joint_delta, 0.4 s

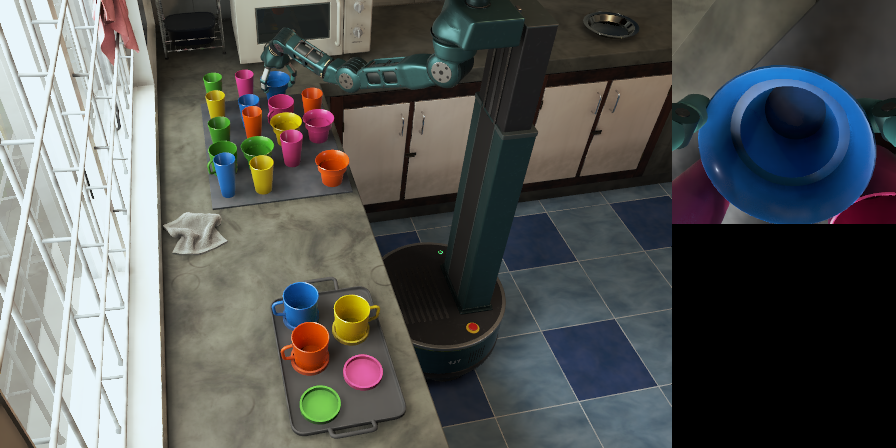R joints 45 60 46 -24 -61 -149, 522 -509 109, 5 -17 -98, -29 94 -18, 90, tips 0 -59 152, 46 27 153, -41 24 152. Torso joints 598. Base. Camera 717 1535 1375, -15 -71 -69, -98 19 1

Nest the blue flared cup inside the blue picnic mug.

R462546615532348425485t500512499i485491498m510494498 B500500500
